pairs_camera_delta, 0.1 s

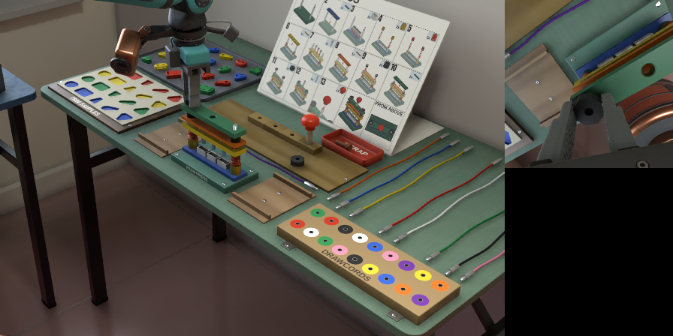R -123 -143 1527, -1 85 52, 38 48 -79, 28. Base. Camera 811, 1 -85 -52

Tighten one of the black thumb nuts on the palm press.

position x=+0 y=-1 z=+0 rotation rx=-0.1 ry=+1.7 rz=+1.1 grip=-13 | base forward=+0 left=+0 turn_left=+0.0
